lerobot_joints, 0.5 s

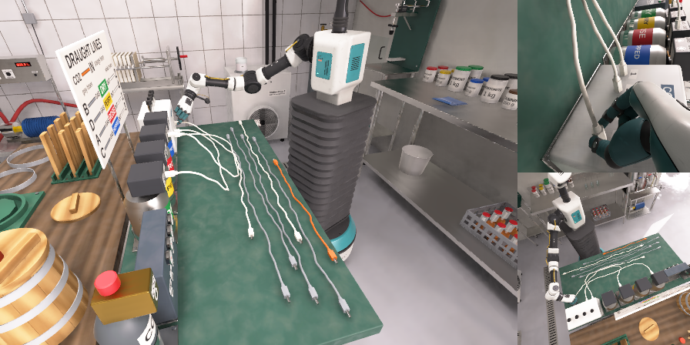R joints 38 42 59 75 -66 -111, 606 -515 885, 63 -23 -74, 34 94 0, 5, tips 18 33 124, 16 61 125, 7 45 63, -10 43 56, -22 42 51. Torso joints 344. Base. Camera 1045 814 1444, -49 -67 -56, -80 60 -1
{"j1.pos": 38.2, "j2.pos": 41.6, "j3.pos": 58.8, "j4.pos": 74.6, "j5.pos": -66.2, "j6.pos": -110.7, "grip.pos": 5, "thumb_x.pos": 17.6, "thumb_y.pos": 32.9, "thumb_z.pos": 123.8, "index_x.pos": 15.8, "index_y.pos": 60.7, "index_z.pos": 125.0, "middle_x.pos": 6.6, "middle_y.pos": 45.2, "middle_z.pos": 63.0, "ring_x.pos": -10.0, "ring_y.pos": 42.6, "ring_z.pos": 56.1, "little_x.pos": -22.0, "little_y.pos": 42.0, "little_z.pos": 51.1, "t1.pos": 344.0, "forward.pos": 0.0, "left.pos": 0.0, "turn_left.pos": 0.0}

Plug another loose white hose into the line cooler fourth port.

{"j1.pos": 37.6, "j2.pos": 41.8, "j3.pos": 59.4, "j4.pos": 74.9, "j5.pos": -65.5, "j6.pos": -109.9, "grip.pos": 16, "thumb_x.pos": 16.9, "thumb_y.pos": 25.9, "thumb_z.pos": 123.7, "index_x.pos": 14.7, "index_y.pos": 68.8, "index_z.pos": 125.2, "middle_x.pos": 6.6, "middle_y.pos": 44.6, "middle_z.pos": 68.0, "ring_x.pos": -9.9, "ring_y.pos": 40.3, "ring_z.pos": 61.9, "little_x.pos": -21.5, "little_y.pos": 41.0, "little_z.pos": 54.7, "t1.pos": 344.0, "forward.pos": -0.2, "left.pos": 0.1, "turn_left.pos": 0.0}
